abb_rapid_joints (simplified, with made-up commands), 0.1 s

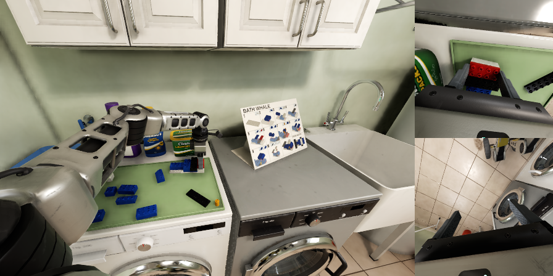R joints -10 107 31 135 -64 92 -129, 277 -293 1088, 0 0 -100, 0 100 0, 110. L joints 91 45 -111 52 103 -74 133, 553 411 898, 1 0 -100, -79 -61 -1, 63. Torso joints 431. Base. Head 36 29. Camera 111 52 1332, 71 52 -48, 59 -81 0
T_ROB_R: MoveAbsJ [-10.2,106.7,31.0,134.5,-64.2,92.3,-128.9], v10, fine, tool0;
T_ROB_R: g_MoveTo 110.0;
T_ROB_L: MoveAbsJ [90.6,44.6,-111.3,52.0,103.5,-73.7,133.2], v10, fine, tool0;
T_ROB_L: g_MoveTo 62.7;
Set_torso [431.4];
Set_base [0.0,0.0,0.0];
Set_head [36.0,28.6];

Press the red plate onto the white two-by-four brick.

T_ROB_R: MoveAbsJ [-11.1,108.1,31.3,133.9,-63.7,91.3,-129.1], v60, fine, tool0;
T_ROB_L: MoveAbsJ [87.7,43.0,-110.8,48.5,104.4,-72.6,131.4], v150, fine, tool0;
T_ROB_L: g_MoveTo 52.7;
Set_torso [430.6];
Set_base [0.1,0.0,0.0];
Set_head [35.9,28.6];
